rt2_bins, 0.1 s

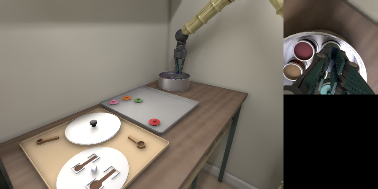R 711 -608 105, 0 0 -100, -100 10 0, 11. Base. Camera 547 555 408, 34 -85 -40, -93 -36 -1

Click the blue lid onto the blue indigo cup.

0 128 128 120 128 128 128 255 128 128 128
